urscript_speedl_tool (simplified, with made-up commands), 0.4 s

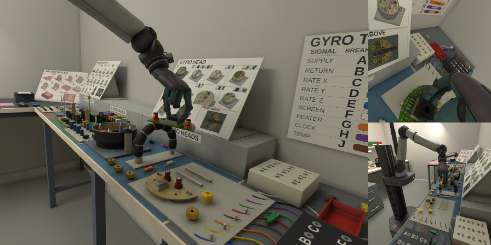R -17 109 589, 0 100 0, 88 1 -47, 26, tips 15 25 124, 24 66 125, 6 66 125, -10 43 56, -22 42 51. Base. Camera 1081, 1 21 98, 100 -7 0

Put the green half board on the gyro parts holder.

speedl(in_tool([-0.019, 0.159, 0.186, -0.01, 0.00, 0.58]), a=5)
rq_move(227)
set_thumb([0.000, 0.000, 0.000])
set_index([0.000, 0.000, 0.000])
set_middle([0.000, 0.000, 0.000])
set_ring([0.000, 0.000, 0.000])
set_little([0.000, 0.000, 0.000])
set_base([0.000, 0.000, 0.000])
